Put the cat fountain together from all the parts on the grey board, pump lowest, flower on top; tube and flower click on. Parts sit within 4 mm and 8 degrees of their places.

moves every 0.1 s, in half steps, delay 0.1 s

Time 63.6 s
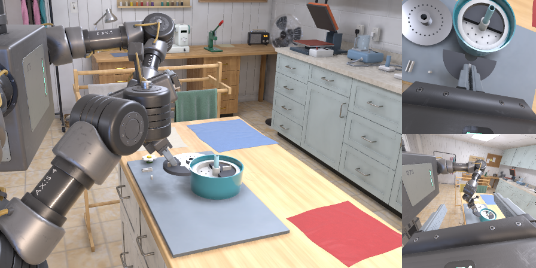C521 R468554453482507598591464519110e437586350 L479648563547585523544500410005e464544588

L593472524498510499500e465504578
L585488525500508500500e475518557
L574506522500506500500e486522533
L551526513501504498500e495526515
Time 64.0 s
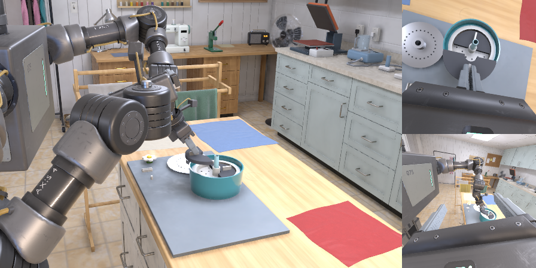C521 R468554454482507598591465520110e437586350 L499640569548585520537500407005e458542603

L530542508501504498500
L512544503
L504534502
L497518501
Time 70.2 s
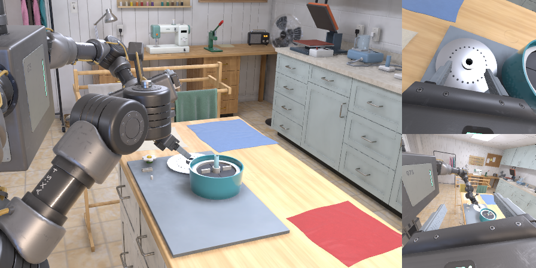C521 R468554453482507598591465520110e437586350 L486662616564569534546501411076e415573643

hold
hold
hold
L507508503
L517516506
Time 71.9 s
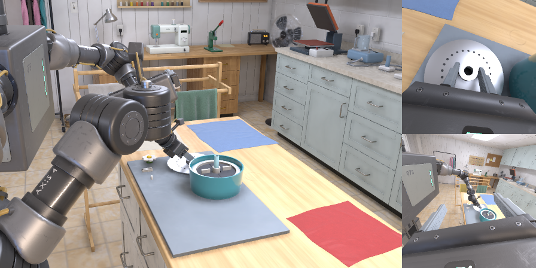C521 R468554453482507598591464520110e437586350 L494670620564569533546500411041e420577640

hold
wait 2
L500484500
L500464500
L500434500e487464514
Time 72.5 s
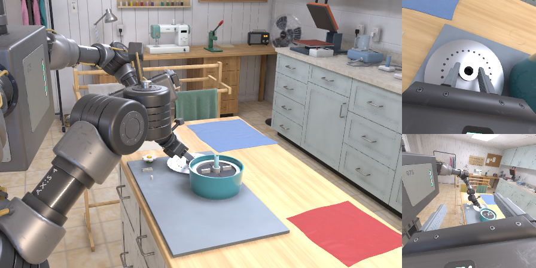C521 R468554453482507598591465520110e437586350 L494670620564569533546500411041e420577640

L501410498e485450517
L503394493e489448515
L509392480500504500500e499448506
L521404457500510500500e523450493
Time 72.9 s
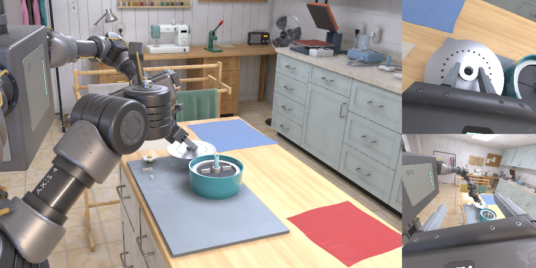C521 R468554453482507598591465520110e437586350 L494653619564569533546500411041e417568643

L534420434500514500500
L543446414500518500500
L549466402500522500500
L550480395500524500500
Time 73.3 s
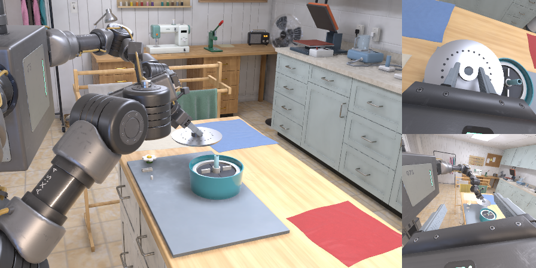C521 R468554454482507598591464520110e437586350 L500637608567569527537500407041e424560640

L550484395501524498500e569492453
L547488401501524498500e561490452
L544494408500522500500e553498454
L535506422500518500500e542512463
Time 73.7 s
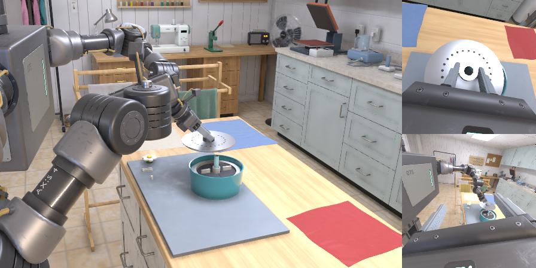C521 R468554453482507598591465520110e437586350 L510634587571569516521500402041e437558630

L525518443500514500500e528518474
L512526470e514518485
L503526488
L498516499
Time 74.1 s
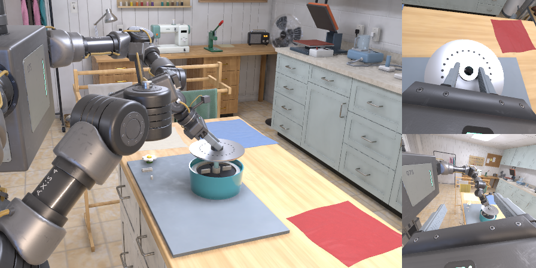C521 R468554453482507598591465520110e437586350 L516637574572569509512500401041e444561623

hold
hold
hold
hold
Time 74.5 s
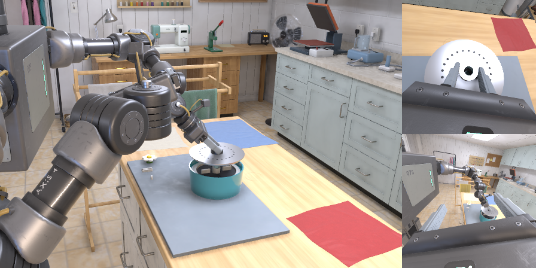C521 R468554453482507598591465520110e437586350 L516639574572569508512500401041e444563623

L500498500
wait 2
L500502500
L500506500
L498510499501502498500
L498510499
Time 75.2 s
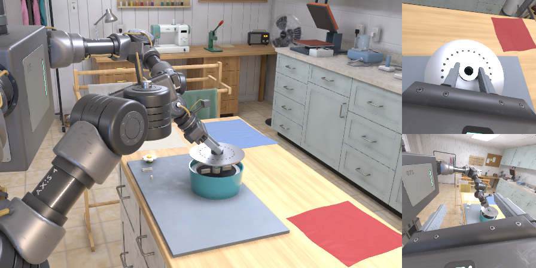C521 R468554453482507598591465520110e437586350 L516640574572569508512500401041e444563623

L498510499
L498510499
L498512499
L500512500
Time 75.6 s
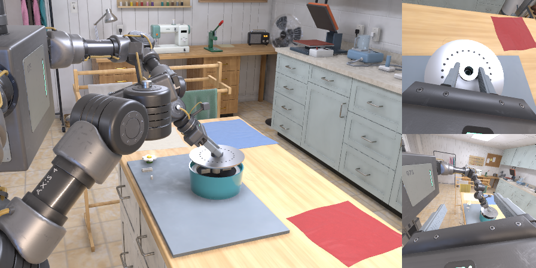C521 R468554453482507598591465520110e437586350 L516642574572569508511500401041e444565623

L500510500
L500510500
L497510501
L500510500
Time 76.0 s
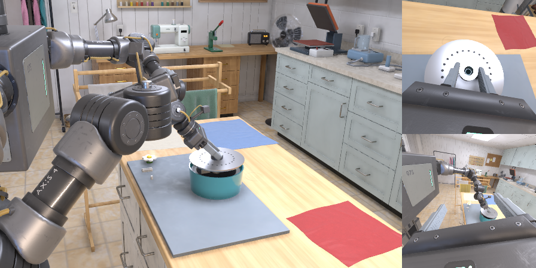C521 R468554453482507598591465520110e437586350 L516645574572569508511500401041e444567623

L500510500
L500510500
L498510499
L498510499
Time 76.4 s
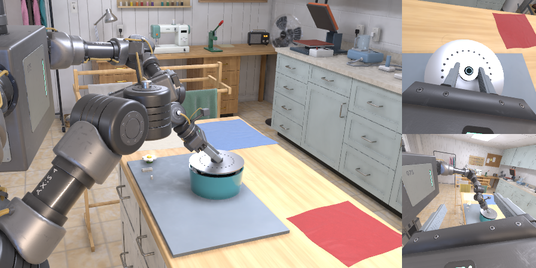C521 R468554453482507598591465520110e437586350 L516647574572569508511500401041e444568623

L500510500
L500510500
L500510500
L497510501
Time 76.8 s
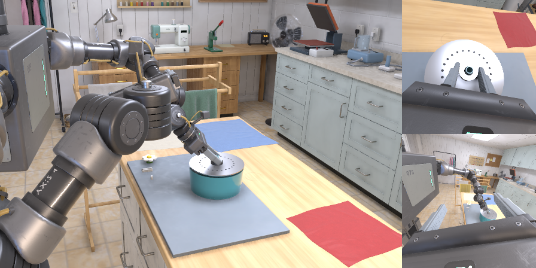C521 R468554453482507598591465520110e437586350 L516649574572569508511500401041e443570623

L499506502
hold
L500500500500500500500
hold
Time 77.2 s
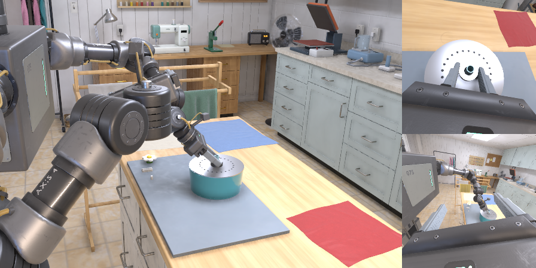C521 R468554453482507598591464520110e437586350 L516651574572569508511500401041e443571623

hold
L500502500500500500512
hold
hold
hold
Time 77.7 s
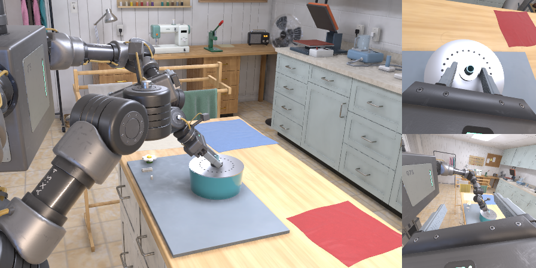C521 R468554453482507598591465520110e437586350 L516651574572569508511500401053e443571623

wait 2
L487486498
L470474497
L449458500e486472520
L430452507500502500525e475466530
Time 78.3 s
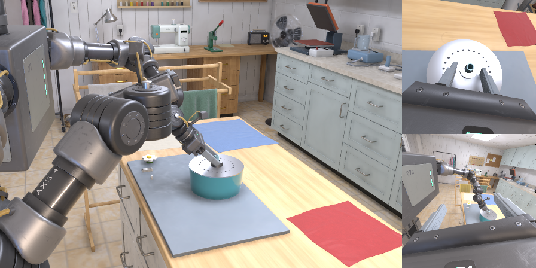C521 R468554453482507598591465520110e437586350 L514649574572569508511500401053e442569624

L415464526499504502500
L407488546499506502500
L406514562499508502500
L411528570499510502500
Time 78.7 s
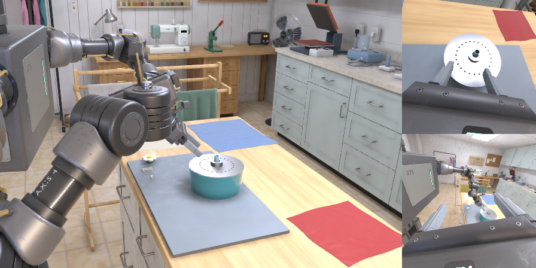C521 R468554453482507598591465520110e437586350 L498642578572569506508500400076e432565634

L416532573499510502500
L419530572500510500500
L420532570500512500500
L420534570500512500500
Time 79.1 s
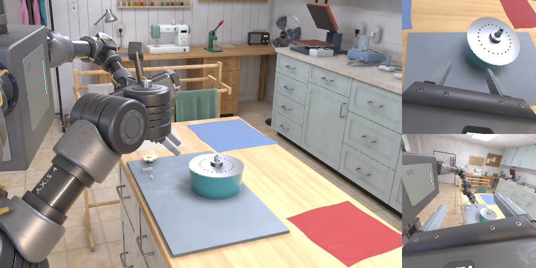C521 R468554454482507598591465520110e437586350 L480648593571570501502499400078e403571648

L419534572500510500500
L419534572500510500500
L419534572502510501500
L422534571501510503500
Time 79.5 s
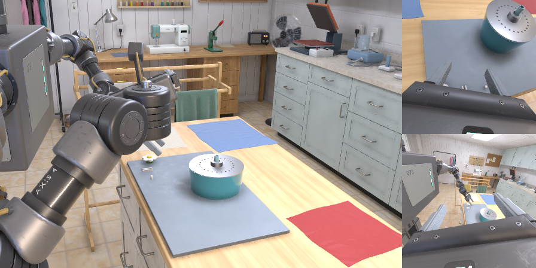C521 R468554453482507598591464520110e437586350 L465654606571570496495499400078e379569652

L427532565499510502500
L436528556499508502500
L454520540500506500500
L472512526
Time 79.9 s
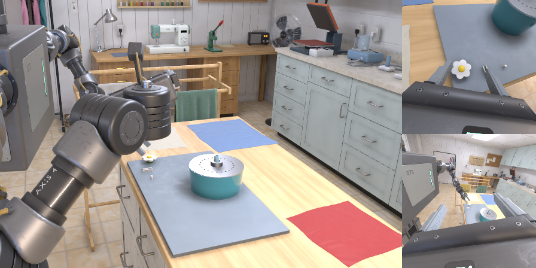C521 R468554453482507598591464520110e437586350 L448661621570571491487499401078e366564653

L488506512500502500500
L496502505
hold
hold
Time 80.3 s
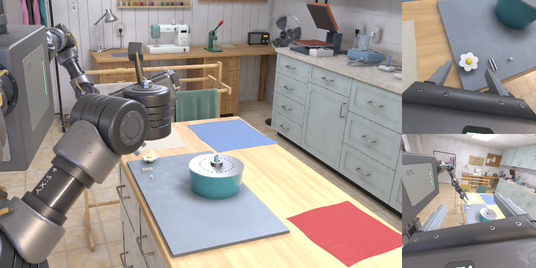C521 R468554453482507598591465520110e437586350 L444663625569571489485500401078e364563652

hold
L507508499
L517518497
L524524496
L526526497
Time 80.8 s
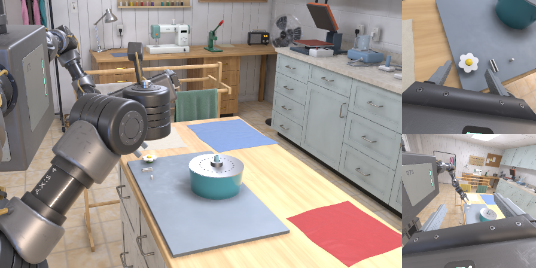C521 R468554453482507598591464520110e437586350 L446665624569571489485500401078e366564652

L526526497
L523524498502500501490
L517518497
L512514497
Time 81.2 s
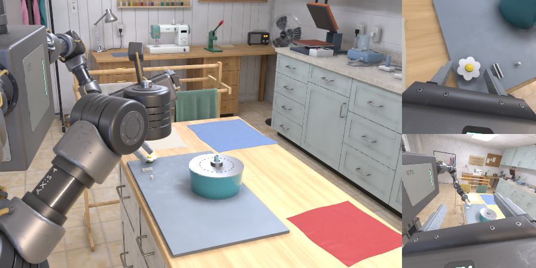C521 R468554453482507598591465520110e437586350 L451670624569571490485500401073e373569652

L507508499
hold
L500500500
L500500500500500500474
hold
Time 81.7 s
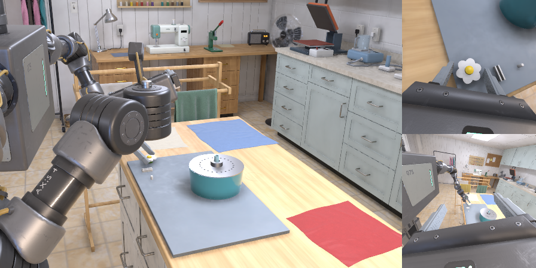C521 R468554453482507598591465520110e437586350 L453672623569572490485500401068e375571652

hold
hold
hold
hold
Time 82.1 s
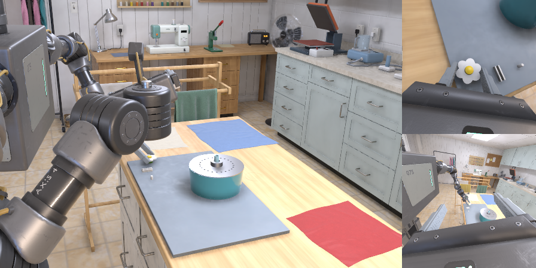C521 R468554453482507598591465520110e437586350 L453672623569572490485500401053e375571652

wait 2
L500484500
L502470496500498500500
L511460490500496500500
L525458481500494500500
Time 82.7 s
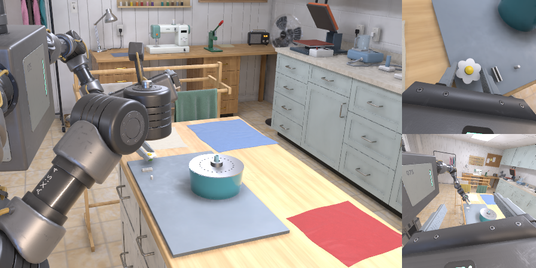C521 R468554453482507598591465520110e437586350 L453668623569572491486500401053e373569652

L544458468500492500500
L559458455500488500500
L571458445500484500500
L578456440500482500500
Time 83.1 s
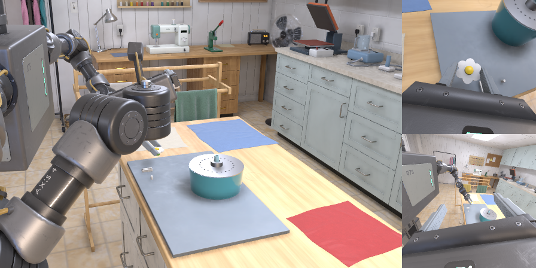C521 R468554453482507598591464520110e437586350 L463660616570571496493500400053e376568653

L581456437500482500500e594510489
L581458437500482500500
L583456438500482500500
L581458437500482500500
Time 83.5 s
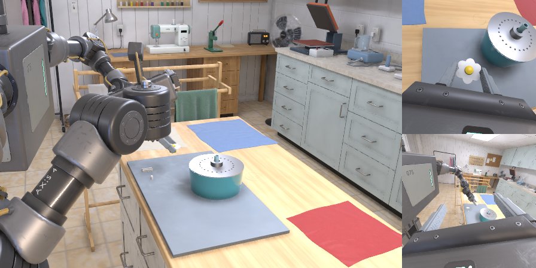C521 R468554453482507598591464520110e437586350 L479651603570571504506500400053e394571650

L581456437500480500500
L580458439499480502500
L582458440502480501500e655460412
L580458439502480501500e646456399
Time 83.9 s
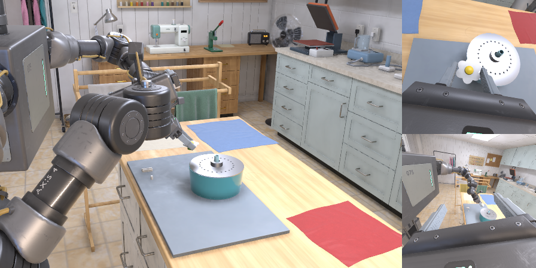C521 R468554454482507598591465520110e437586350 L496642590569571513519499402053e422568640

L578462440502482501500e623464395
L571470443499482502500e598474401
L559486455499484502500
L542504467500488500500
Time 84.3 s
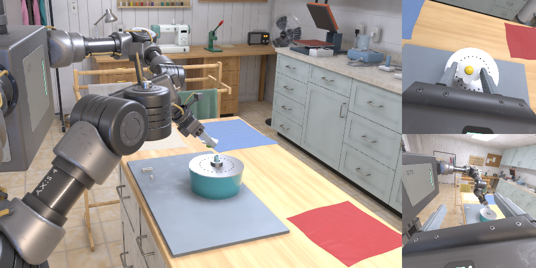C521 R468554453482507598591464519110e437586350 L512635578567571522531500405053e447561620

L522520482
L507526495500498500500
L499520502
hold
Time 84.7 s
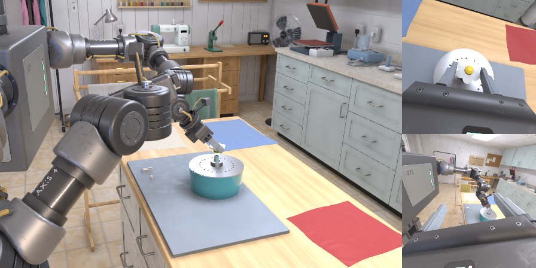C521 R468554453482507598591465520110e437586350 L516638575566571525535500406053e453562612

hold
hold
hold
hold
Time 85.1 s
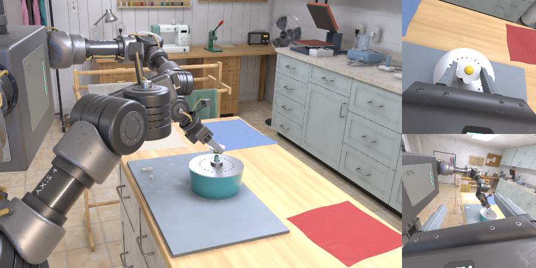C521 R468554453482507598591465520110e437586350 L516639575566571524535500406053e453563612

hold
L500502500
L499506497
L497510496501502503500
L499512497
L500512500
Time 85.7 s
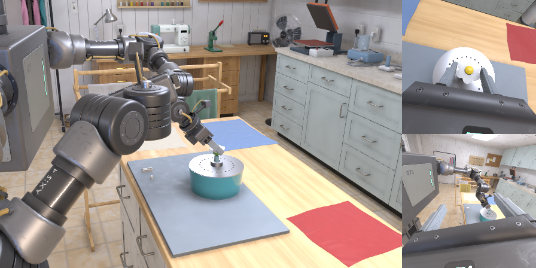C521 R468554453482507598591465520110e437586350 L516640574565572524534500406053e453564612

L500512500
L499512502
L499510502
L500510500
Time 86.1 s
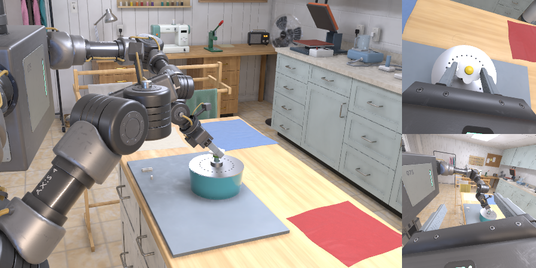C521 R468554453482507598591465520110e437586350 L516642574565572524534501406053e453565612

L500508500
L498506499
hold
hold
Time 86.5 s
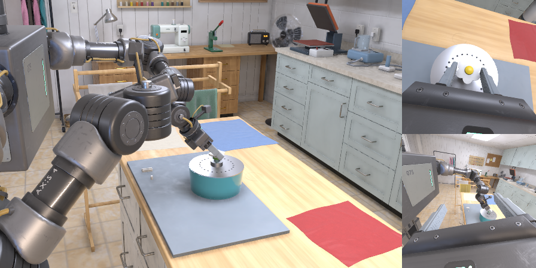C521 R468554453482507598591465520110e437586350 L516644575565572524534501406053e453567612

L500502500
hold
hold
L500508500
L500512500
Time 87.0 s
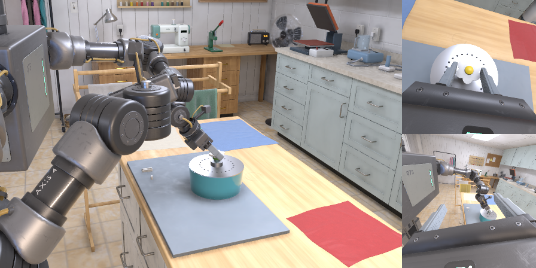C521 R468554453482507598591464520110e437586350 L516644574565572524534501406053e453567612

L498518499
L500522500499500502500
hold
hold
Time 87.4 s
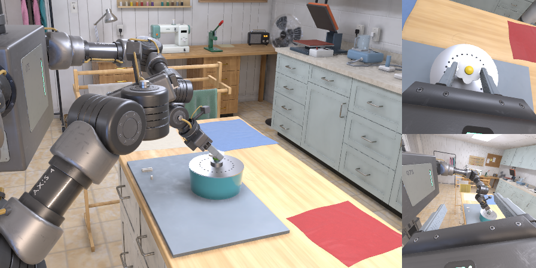C521 R467554453482507598591464520110e437586350 L516644574566571525534501406053e453567612

hold
L499524502
L499530502
L500532500
L500534500
L500536500
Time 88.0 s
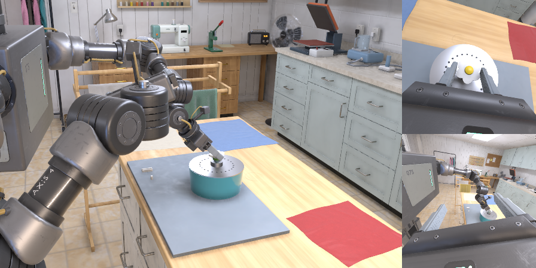C521 R467554453482507598591464520110e437586350 L516645574567570525535500406053e453568612

hold
hold
L499526502
L499518502
L502512501
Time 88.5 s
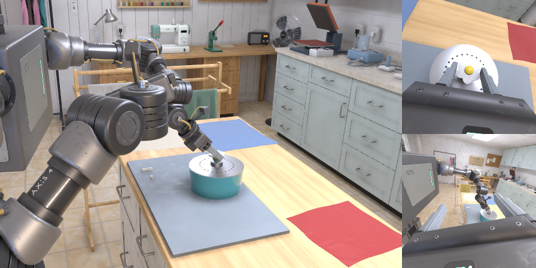C521 R467554453482507598591464519110e437586350 L516645574567570525535501406053e453568612

L500508500497500505513
hold
hold
hold
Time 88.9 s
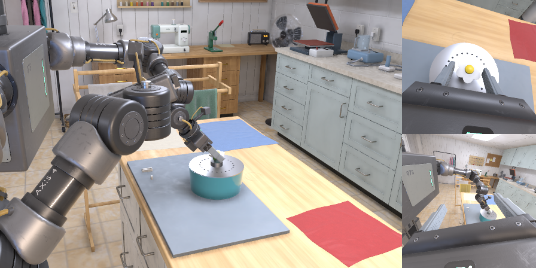C521 R468554453482507598591464519110e437586350 L516645574566572524534500406064e453568612

hold
hold
hold
hold
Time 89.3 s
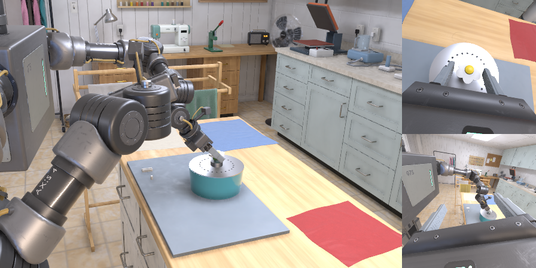C521 R468554453482507598591464520110e437586350 L516645574565572524534500406066e453568612

L498484499
L495468497
L487450496e505460494
L479442492502500501520e515434487
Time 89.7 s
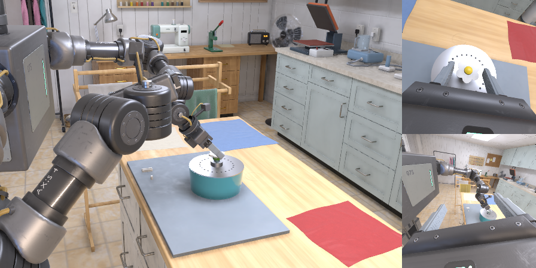C521 R468554453482507598591465520110e437586350 L515641574565572524534500406066e453566612

Re500500500 L472432489e516410476
L463428485500500500500e515396469
L456434486e510400465
L460436485e506396461
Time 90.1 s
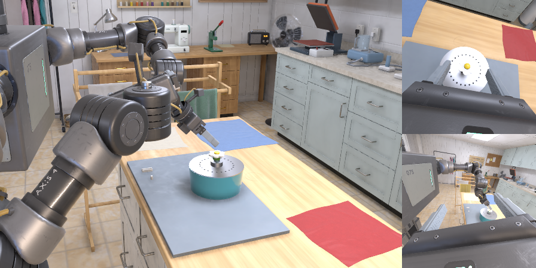C521 R468554453482507598591465520110e437587350 L509627572566572524534500406086e455550608

L469454492e502420463
L478468494e500444473
L490486497
hold
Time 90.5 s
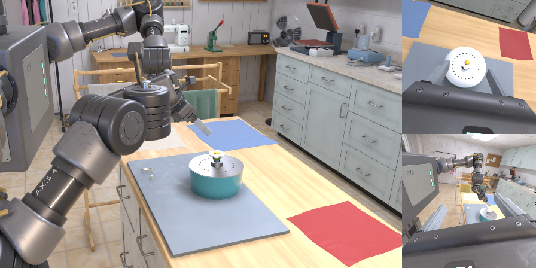C521 R468554453482507598591464520110e437587350 L503618570566572524534500406086e456533602

hold
hold
hold
hold
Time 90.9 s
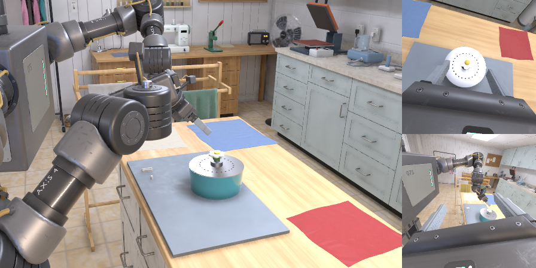C521 R468554453482507598591465520110e437586350 L503619570565572524534500406086e456532601

hold
hold
L499500502
hold
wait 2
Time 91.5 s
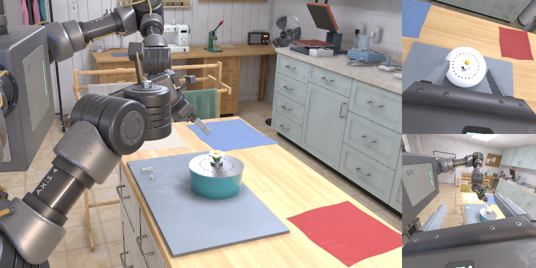C521 R468554453482507598591465520110e437586350 L503619570565572524534500406086e456532601

hold
hold
hold
hold
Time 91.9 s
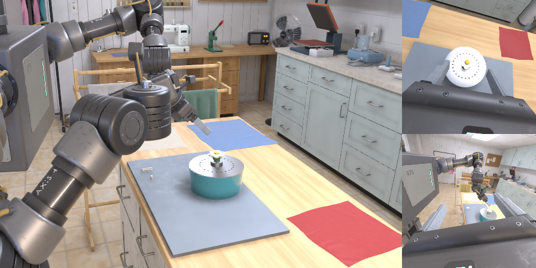C521 R468554453482507598591465520110e437586350 L503619570565572524534500406086e456532601

hold
hold
hold
hold
